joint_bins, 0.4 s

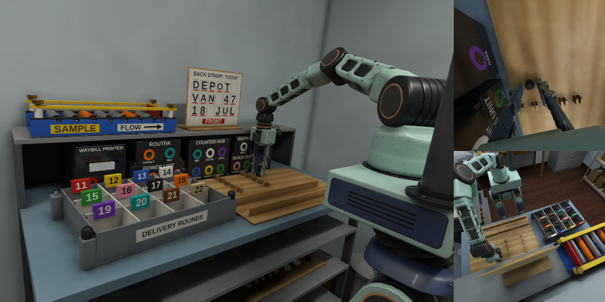R joints 34 71 35 60 -39 59 -94, 645 -200 818, 0 0 -100, -100 -7 0, 37. Torso joints 390. Base. Camera -208 680 1171, 76 -61 -23, -61 -79 9

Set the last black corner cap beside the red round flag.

127 130 127 127 128 128 128 0 128 128 128 128
